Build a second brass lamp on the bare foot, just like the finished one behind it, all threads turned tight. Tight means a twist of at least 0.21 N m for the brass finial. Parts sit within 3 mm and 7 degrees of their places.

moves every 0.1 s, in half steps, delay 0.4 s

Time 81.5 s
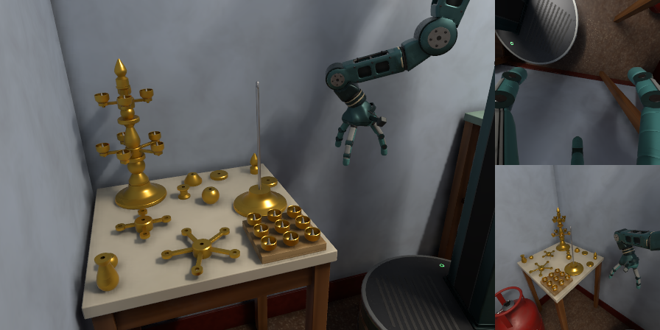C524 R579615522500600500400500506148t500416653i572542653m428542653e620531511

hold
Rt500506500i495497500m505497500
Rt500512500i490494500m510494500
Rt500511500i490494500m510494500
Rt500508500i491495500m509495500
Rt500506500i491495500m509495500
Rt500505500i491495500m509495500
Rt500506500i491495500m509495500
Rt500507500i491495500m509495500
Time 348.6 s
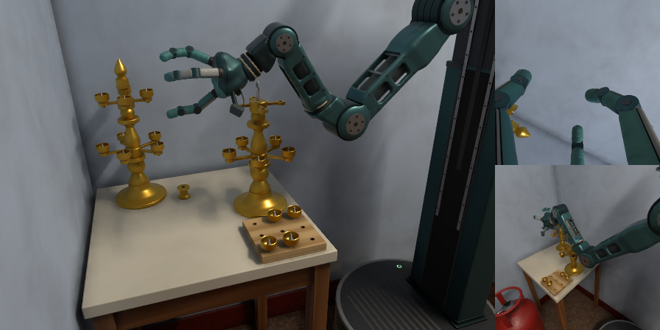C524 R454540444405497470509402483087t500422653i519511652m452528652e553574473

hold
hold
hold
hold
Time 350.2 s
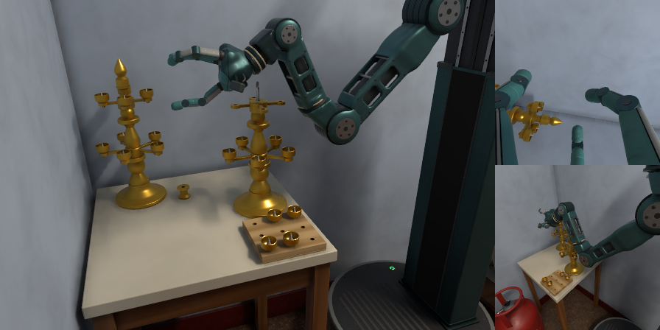C524 R463536458401497490499410543087t500422653i519511652m452528652e552578478

R503518552444512475500
R491528548447512471500
R481538546449512467500
R475550540451512463500
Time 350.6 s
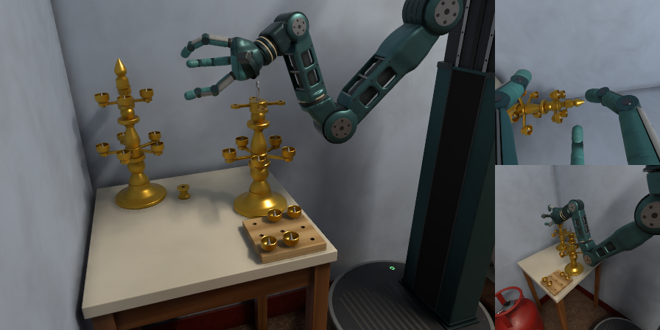C524 R467536468400508499494431572087t500422653i519511652m452528652e552579485

R471562535453510461500
R469576531453510459500
R471586529455512457500
R473596527455512457500
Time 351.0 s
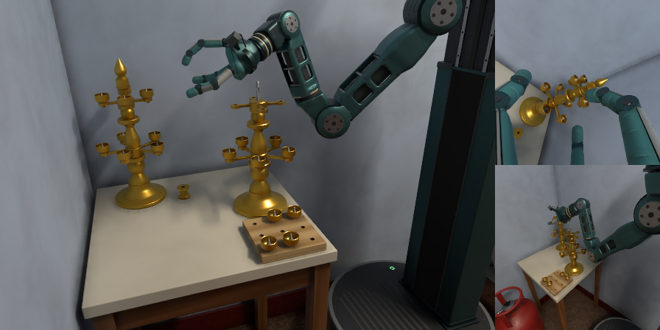C524 R464545477405530500489465593087t500422653i519511652m452528652e550578493

R473602525455514459500
R476610524455516461500
R478612522455518463500
R480614520455522465500
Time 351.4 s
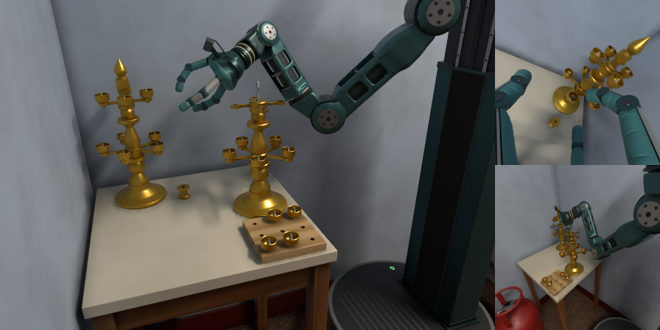C524 R458563483418556493492500600087t500422653i519511652m452528652e550578499

R480616520455526465500
R482616518457528467500
R484610516459530467500
R488598514463530471500
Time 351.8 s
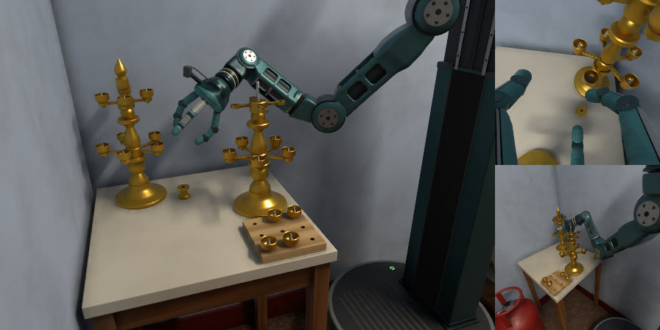C524 R453589487435574480513537592087t500422653i519511652m452528652e552579504

R492580510468528477500
R496558508478522484500
R496536504486514490500
R498516502492508494500
